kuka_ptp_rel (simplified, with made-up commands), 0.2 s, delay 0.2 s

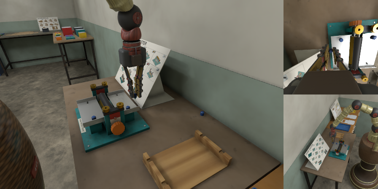R joints -18 19 38 88 -1 34 105, 562 170 122, 0 -1 -100, -100 -6 0, 15. Torso joints 272. Base. Camera 388 -384 433, 30 82 -49, 93 -36 -3

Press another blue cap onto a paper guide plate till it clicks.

PTP_REL {A1 -3.54, A2 -0.34, A3 0.22, A4 0.45, A5 -0.01, A6 -0.35, A7 7.98}
GRIP(7.5)
